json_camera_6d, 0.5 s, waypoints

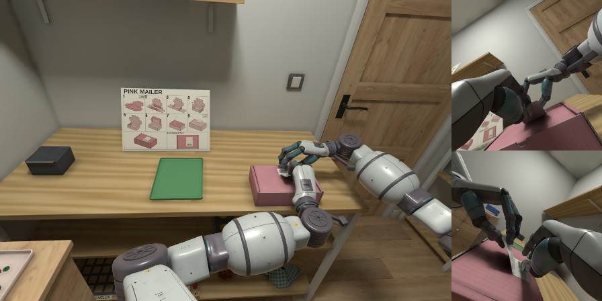R 245 61 907, -71 59 38, -70 -57 -43, 10, tips 21 45 152, 30 75 154, 6 75 155. L 258 91 835, -1 -1 100, 3 100 1, 0, tips 22 -50 152, 31 -66 154, 5 -67 153. Base. Camera 649, 6 -82 -56
{"right": {"position": [0.245, 0.061, 0.907], "rotation": [0.034, 0.574, -0.818, -0.699, -0.571, -0.430], "gripper": 0.010, "thumb": [0.021, 0.045, 0.152], "index": [0.030, 0.075, 0.154], "middle": [0.006, 0.075, 0.155]}, "left": {"position": [0.258, 0.091, 0.835], "rotation": [1.000, -0.030, 0.007, 0.030, 0.999, 0.013], "gripper": 0.000, "thumb": [0.022, -0.050, 0.152], "index": [0.031, -0.066, 0.154], "middle": [0.005, -0.067, 0.153]}, "base": [0.000, 0.000, 0.000]}

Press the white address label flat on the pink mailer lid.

{"right": {"position": [0.243, 0.070, 0.913], "rotation": [0.035, 0.571, -0.820, -0.700, -0.571, -0.428], "gripper": 0.018, "thumb": [0.022, 0.036, 0.154], "index": [0.030, 0.074, 0.155], "middle": [0.006, 0.076, 0.155]}, "left": {"position": [0.258, 0.092, 0.839], "rotation": [1.000, -0.031, 0.007, 0.031, 0.999, 0.010], "gripper": 0.000, "thumb": [0.024, -0.061, 0.149], "index": [0.029, -0.055, 0.150], "middle": [0.006, -0.062, 0.151]}, "base": [0.000, 0.000, 0.000]}
